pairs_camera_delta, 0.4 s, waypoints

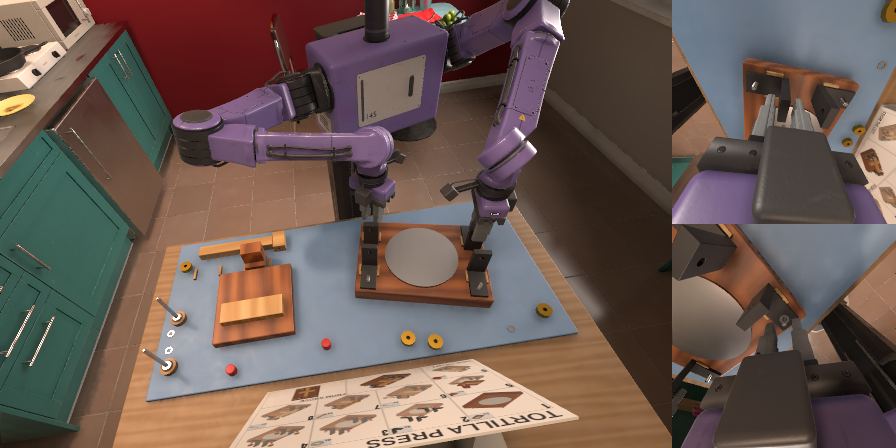R 90 -20 816, 9 65 75, -79 -41 45, 24. L 319 14 734, 9 65 75, -12 76 -64, 26. Base. Camera 709, -9 -65 -76

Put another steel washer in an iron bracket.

R: position x=-49 y=-6 z=-49 rotation rx=+2.0 ry=+12.6 rz=+14.3 | L: position x=+0 y=+0 z=+0 | base forward=+0 left=+0 turn_left=+0.0
